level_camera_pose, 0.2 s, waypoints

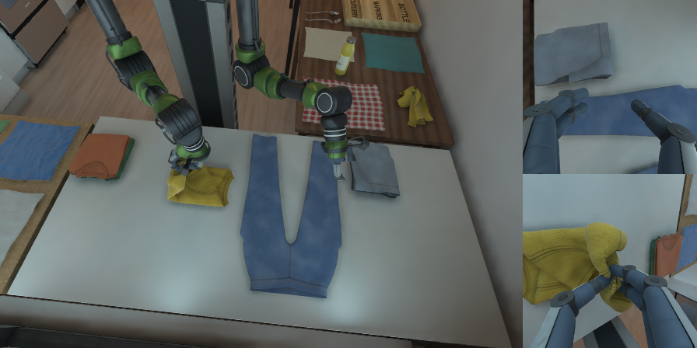R -226 699 409, -49 87 5, -87 -49 8, 0, tips 0 -6 143, 12 7 145, -12 8 146. L 287 691 407, 45 89 -9, -30 6 -95, 60, tips 0 39 146, 12 -38 147, -12 -38 147. Base. Camera 838, 3 88 48, 100 -3 0
R444675352451587505413451508000t500500500i500500500m500500500 L572673352545589491470506405060t500500500i500500500m500500500 B500500500

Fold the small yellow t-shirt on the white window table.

R454679352449586505414449508000t500510496i500491496m500490496
